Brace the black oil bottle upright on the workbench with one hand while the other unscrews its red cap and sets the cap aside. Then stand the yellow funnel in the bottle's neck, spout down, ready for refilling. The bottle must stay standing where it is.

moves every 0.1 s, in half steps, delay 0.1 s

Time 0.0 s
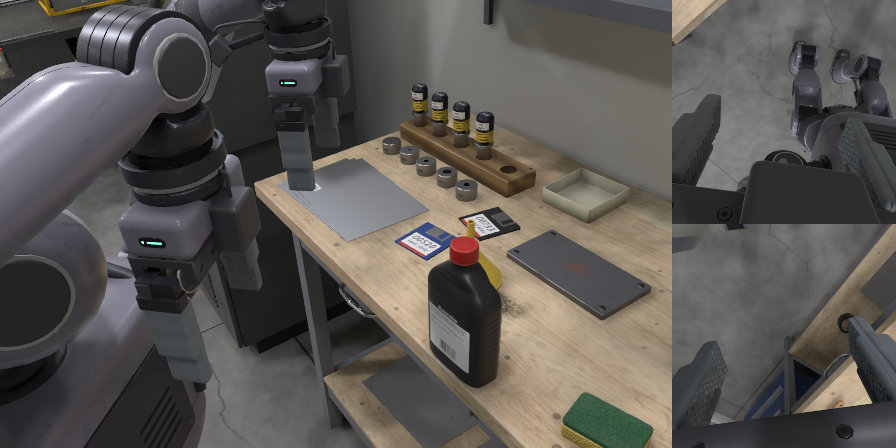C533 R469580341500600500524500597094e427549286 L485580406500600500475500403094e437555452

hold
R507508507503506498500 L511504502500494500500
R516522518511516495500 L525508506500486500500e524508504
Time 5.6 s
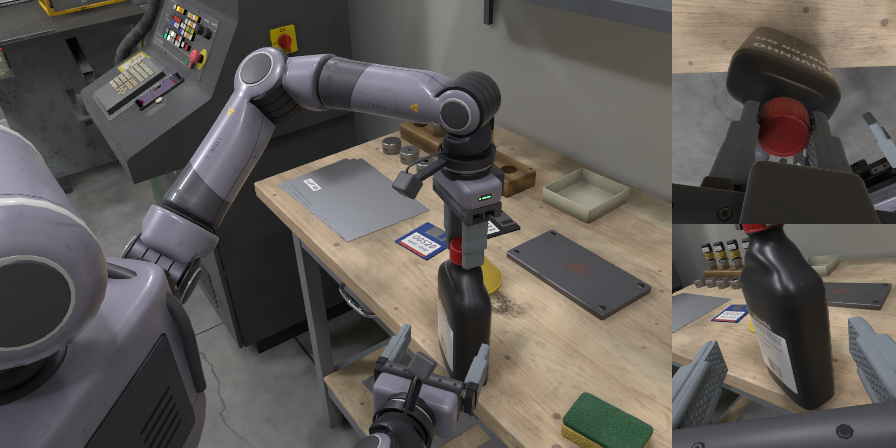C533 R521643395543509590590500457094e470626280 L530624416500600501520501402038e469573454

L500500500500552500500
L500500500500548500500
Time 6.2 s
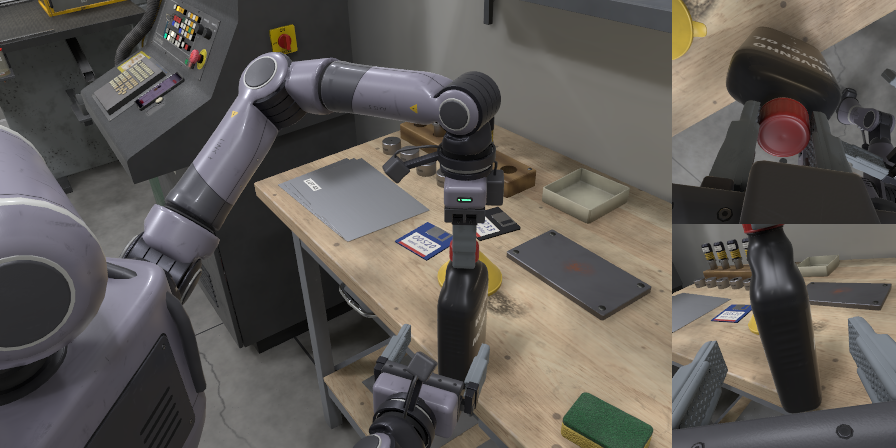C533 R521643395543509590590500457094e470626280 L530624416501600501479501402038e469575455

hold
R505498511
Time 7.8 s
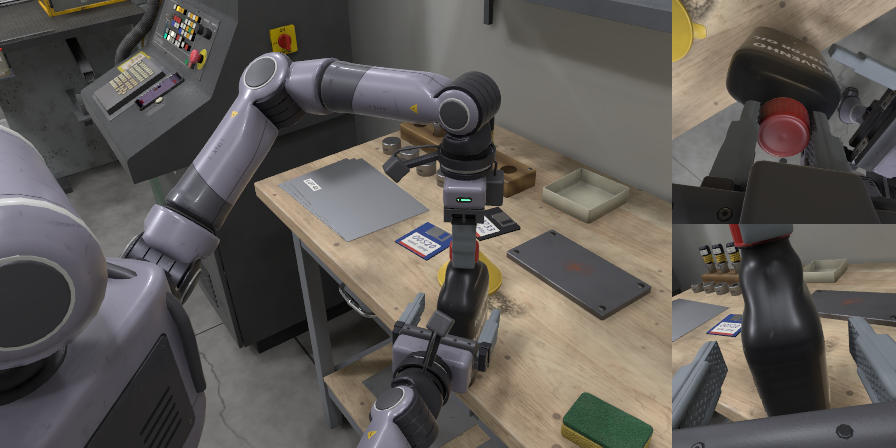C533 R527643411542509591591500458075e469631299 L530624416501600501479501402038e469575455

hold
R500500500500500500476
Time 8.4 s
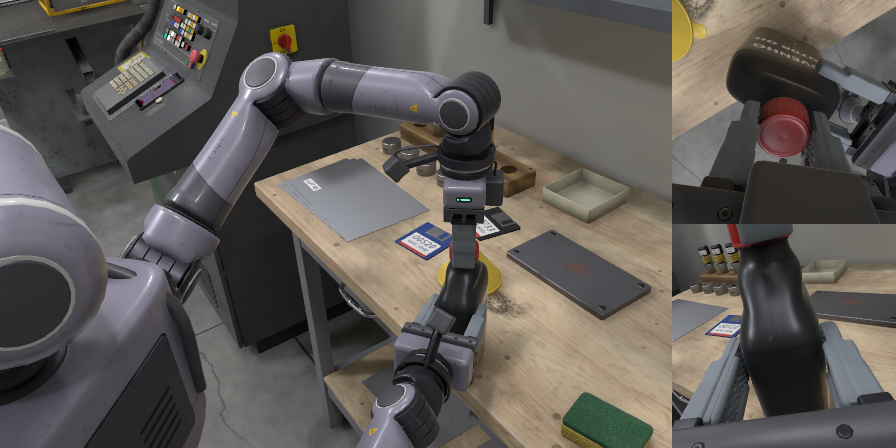C533 R528643411542509590591500458055e469632299 L530624416500600501479501402038e469575455

hold
hold
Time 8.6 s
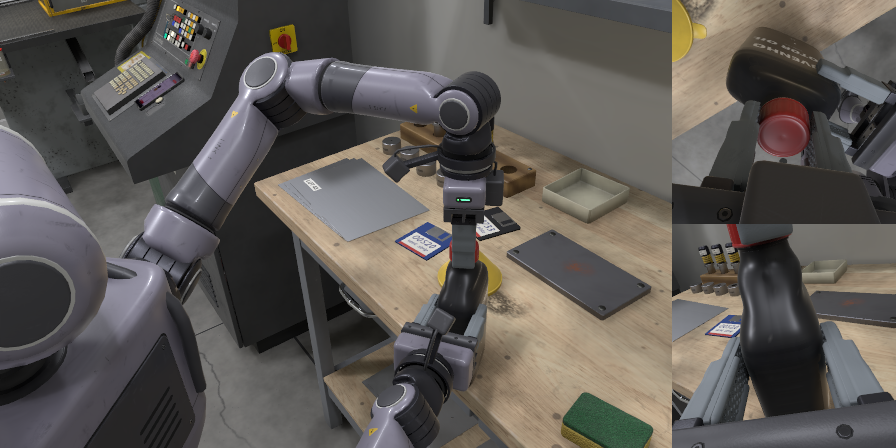C533 R528643411542509590591500458055e469631299 L530624416500600501479501402038e469575455

hold
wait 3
L500500500500484500500
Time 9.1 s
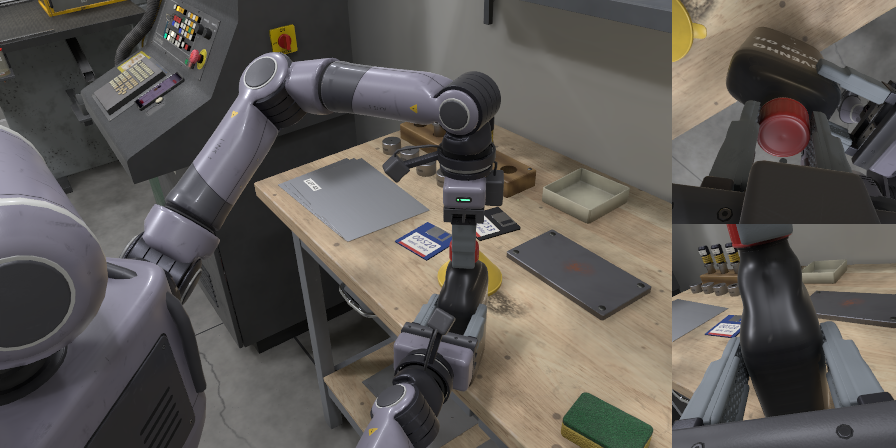C533 R528643411542509590591500458055e469631299 L530624416500600501479501402038e469575455

L502500499500466500500
L502500499500444500500
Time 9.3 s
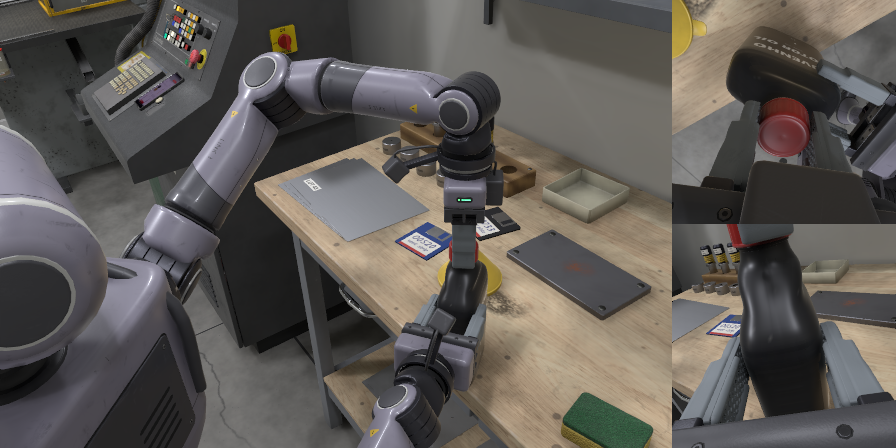C533 R528643411540509591591500459055e468633299 L530624416500600501488501401038e469574455

L502500499500424500500
L502500499499406498500
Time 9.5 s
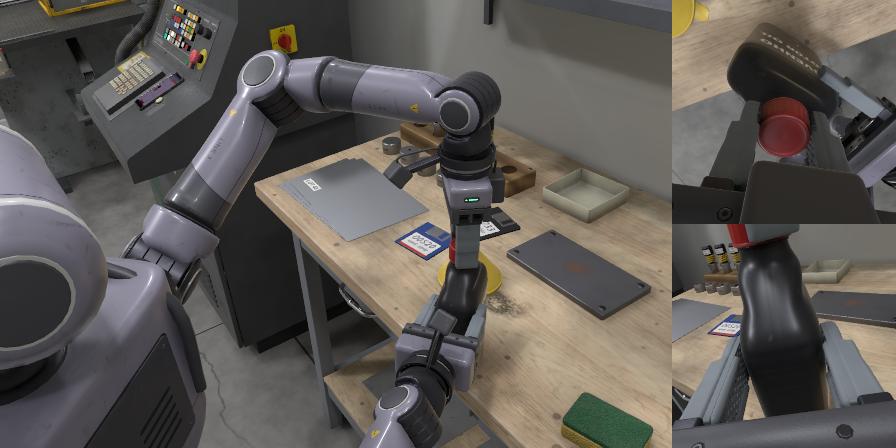C533 R527643411541509591591500459055e468633299 L530624416500600501513501401038e469573454

L502500499499396498500
L502500499500394500500
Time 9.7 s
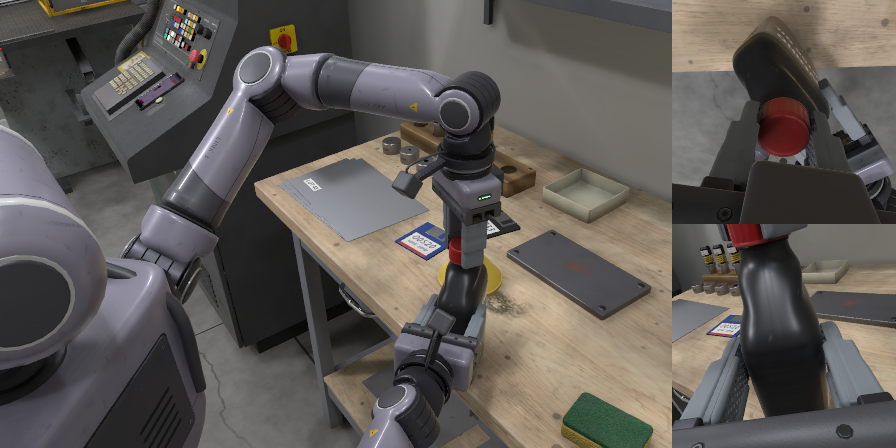C533 R527643411542508590591500458055e469632299 L530624416500600501549501413038e468571453

L502498499500394500500e497494495
L502498499499396498500
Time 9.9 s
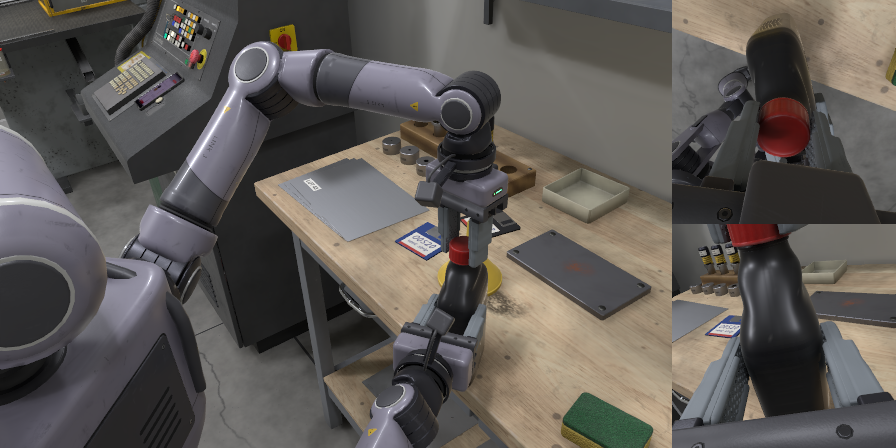C533 R528643411542509590591500458055e469632299 L530624416500600501579501439038e467570452

L502498499499396498500e499502503
L502498499500398500500
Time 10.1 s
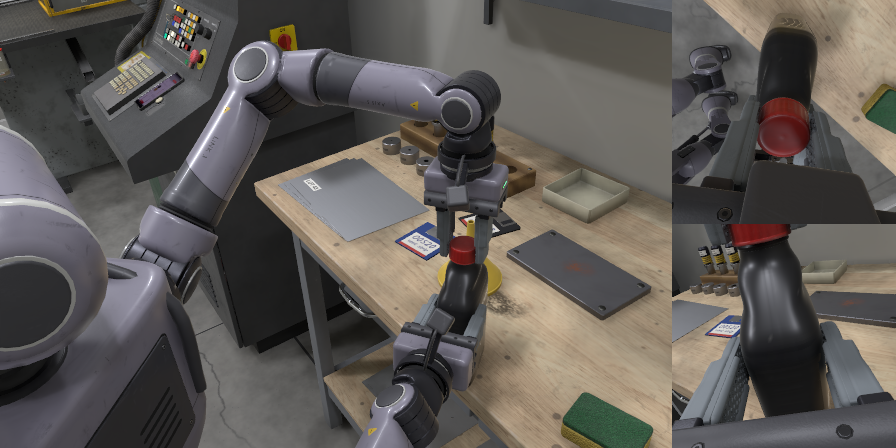C533 R527643411542508590591500458055e469632299 L530624416500600501596500473038e467570452

L502498499500398500500e501502502
L502498499501396497500
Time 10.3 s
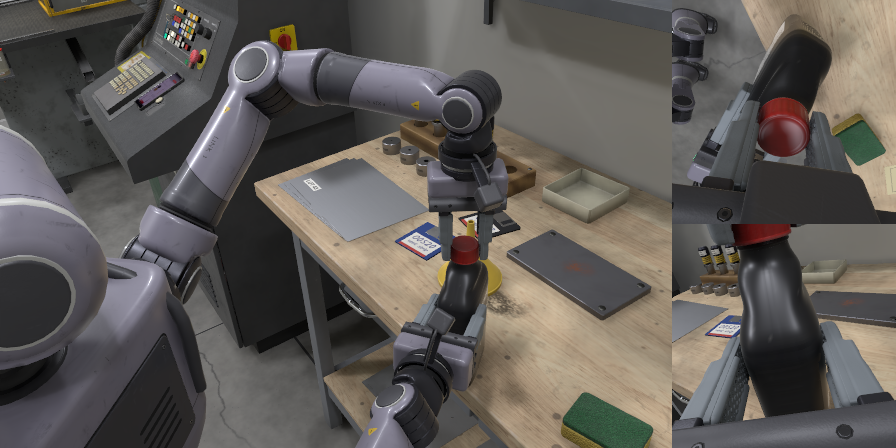C533 R528643411542509590591500458055e469631299 L530623416500600501599500511038e467569452

L500498500499396498500e499502503
L502498499500398500500e500500500
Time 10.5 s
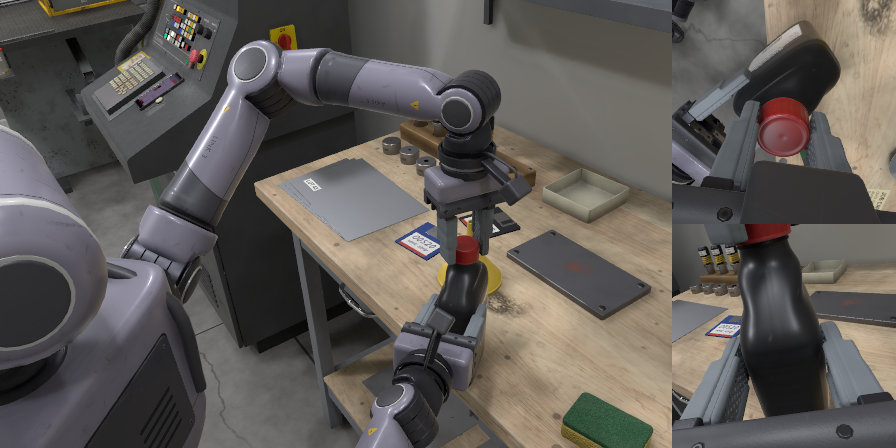C533 R527643411542509590591500458055e469631299 L530623416500600500588500548038e467569452

L502498499500396500500e501502502
L502498499502396499500e501502502
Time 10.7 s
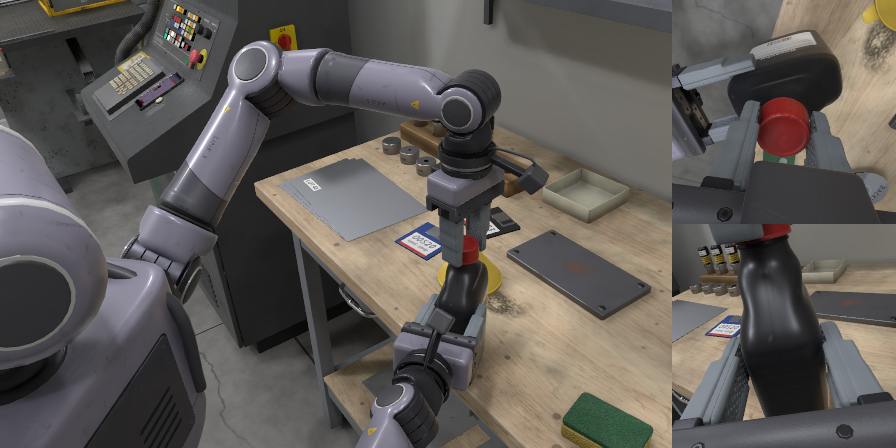C533 R528643411542509590591500458055e469631299 L530623416500600500563500578038e467569452

L500498500502396499500e501504502
L500498500500396500500e500498500
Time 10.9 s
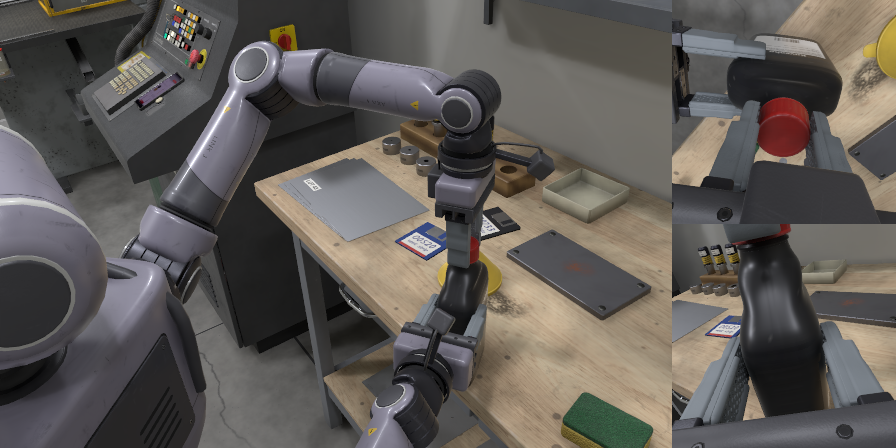C533 R528643411542509590591500458055e469631299 L530623416500600500528500596038e467570452

L500498500500396500500e500498500
L502498499502396499500e499498498
